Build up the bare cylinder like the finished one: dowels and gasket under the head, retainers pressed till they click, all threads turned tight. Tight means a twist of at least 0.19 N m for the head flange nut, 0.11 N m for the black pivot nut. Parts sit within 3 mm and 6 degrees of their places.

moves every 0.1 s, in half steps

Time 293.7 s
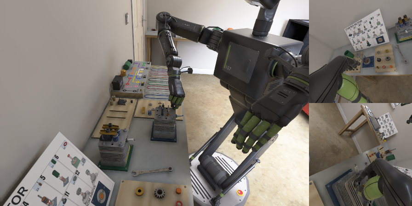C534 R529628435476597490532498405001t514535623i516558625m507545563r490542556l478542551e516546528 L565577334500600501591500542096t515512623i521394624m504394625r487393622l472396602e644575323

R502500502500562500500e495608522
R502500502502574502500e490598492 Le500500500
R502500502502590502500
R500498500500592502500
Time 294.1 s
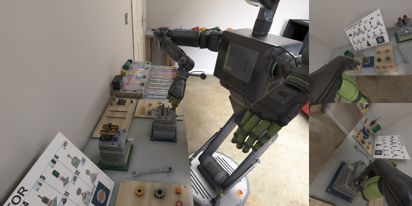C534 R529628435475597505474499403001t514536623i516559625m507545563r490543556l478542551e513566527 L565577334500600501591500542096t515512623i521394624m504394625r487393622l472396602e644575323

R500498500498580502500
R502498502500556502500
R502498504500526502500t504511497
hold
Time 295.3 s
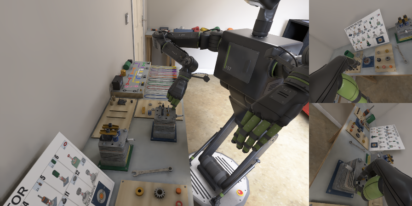C534 R529628435475597506472499404005t516534624i516562626m507545563r490543556l478542551e512568522 L565577334500600501591500542096t515512623i521394624m504394625r487393622l472396602e644575323

R502500508500414498500t500499500e524460573
R500500508498420500500e522452553
R498498506498436500500e513452524
R498498504500448498500i500499499
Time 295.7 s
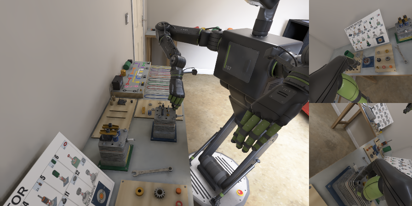C534 R529628436475596492526499404006t516533624i516563626m507545563r490543556l478542551e516559533 L565577335500600501591500542096t515512623i521394624m504394625r487393622l472396602e644575323

R500498502500452498500e502454492
R498498502498452500500
R498498504500452500500e498488492
R498498504500452500500e496524498
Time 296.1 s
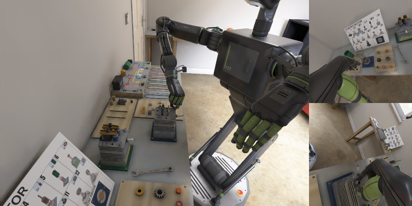C534 R528628436479596484558499419006t516533624i516562625m507545563r490543556l478542551e516552531 L565577334500600501591500542096t515512623i521394624m504394625r487393622l472396602e644575323

R500500504500450500500e496550502
R500500504500450500500e494556496 Le496500500
R500498504500440500500e493556480
R498496502500416500500i500499501
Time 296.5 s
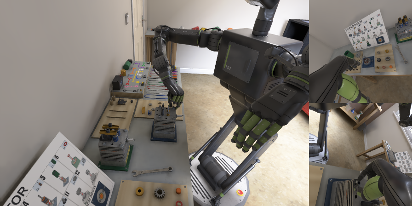C534 R528628436488597477587499450006t516533624i516563625m507545563r490543556l478542551e515563530 L565577335500600501591500542096t515512623i521394624m504394625r487393622l472396602e644575323

R498500502500402500500
R496498498500410500500i500499500
R498498500500432500500m500500502r500499501l500499501
R500498502500466500500t500499500i500500499r500499502
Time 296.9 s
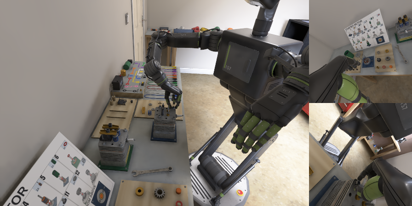C534 R528628435503596474600499506005t516533624i516562625m507545564r490543556l478541551e511568516 L565577334500600501591500542096t515512623i521394624m504394625r487393622l472396602e644575323

hold
Rm500500502r500500503l501499504
Rt499498501i499501501m500497505r500500504
R500498502500506502500t499503501i499498501m499498510r500498508l501499507
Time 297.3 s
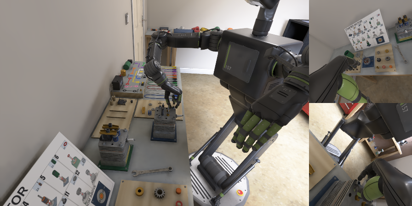C534 R528628435503597474600499507007t516532624i516563626m507543568r490542560l479540555e511568515 L565577335500600501591500542096t515512623i521394624m504394625r487393622l472396602e644575323

R502498502500520502500i500496500e502492514
R504498502500526500500t500503499i500496499m500501505
R502498504500516500500t500507498i501492498m500501500r499500500l501500500
R502500504500516500500t501508497i502491497m500500497r500500497l500500497
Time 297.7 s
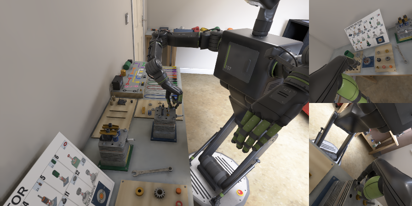C534 R528628435499597474600500493002t515535624i516559625m506544574r490540565l479539559e511567519 L565577334500600501591500542096t515512623i521394624m504394625r487393622l472396602e644575323

R502500502500536500500t501509497
R504500504500562500500t501510497i501491497m500500497r500500497e516492554
R504500504498582502500t502511497i501490497m500500497r500500497l501501498 Le498500500
R504500504498590502500i501489496m500500497l501501498e520466553
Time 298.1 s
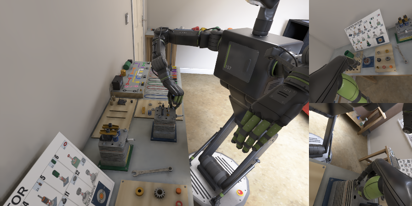C534 R528628435486596478584500445000t514536624i516559625m506544570r490540561l479540556e514565528 L565577334500600501591500542096t515512623i521394624m504394625r487393622l472396602e644575323

R504500502498580500500t503512496i502487496m500500497r500500497l501501498 Le494506500
R502500502498564500500
R504500502500556500500t503512496m500500497r500501497l500500498
R504500502500556500500e504522512
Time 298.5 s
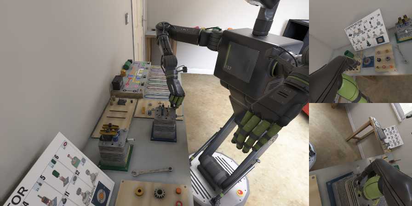C534 R529628435477596486549499413000t515536624i516559625m506544567r490541559l479541553e517559534 L565577334500600501591500542096t515512623i521394624m504394625r487393622l472396602e644575323

R504502502500562500500i502486495m500500497r500501498l500500498e506556512 Le494504500
R504502502500564500500e504570502
R504502502500570500500i502487495m500501498r500501499l500501498e502578486 Le504494500
R502502500502584502500
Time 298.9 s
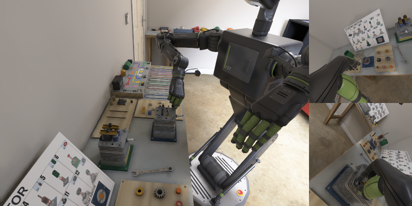C534 R529628435474597498501498400000t514536624i516559625m506544564r490541557l478541551e517573534 L565577334500600501591500542096t515512623i521394624m504394625r487393622l472396602e644576323

R502500500500596502500
R500498498498590502500t504512496m500501499r499501499
R500498500500570502500
R502498502502540502500
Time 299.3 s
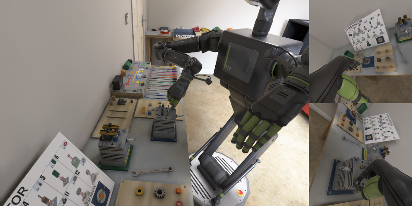C534 R529628435477597512446497416001t515536624i516559625m506546563r490542556l478541551e514584518 L565577334500600501591500542096t515512623i521394624m504394625r487393622l472396602e644575323

hold
hold
Rt502512496
R502498504500494500500t501506498i501494498
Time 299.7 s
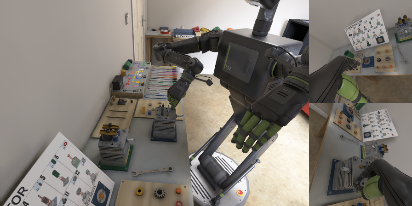C534 R529628435477597512444497417001t515536624i516559625m506546563r490542556l478541551e514584516 L565577334500600501591500542096t515512623i521394624m504394625r487393622l472396602e644575323

R502498502500486500500t500499500i500501500
R502498504500464500500t500497500i500502500
R500500506502444500500t500497500i500503500
R500500508502428500500
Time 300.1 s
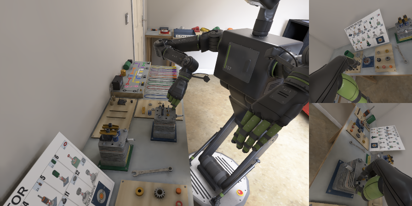C534 R529628435474596506473499404006t515533624i516562625m506546563r490542556l478541551e515581524 L565577334500600501591500542096t515512623i521394624m504394625r487393622l472396602e644575323

R500500508500416498500e518448573
R500500508500416498500e514442556
R498498506498424498500i500499500
R498498504498432498500
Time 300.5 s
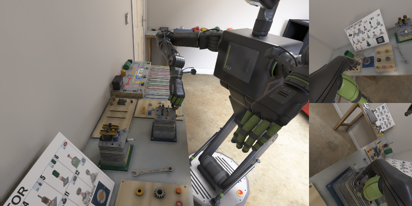C534 R529628436475596491532499405007t515533624i516563625m506546563r490542556l478541551e518571536 L565577335500600501591500542096t515512623i521394624m504394625r487393622l472396602e644575323

R496498504500434500500t500499500m500500501
R498498504500434500500m500500502r500499502l500499501
R498500502500434500500m500499503l500499502
R498498502500430500500m500500502e491534476
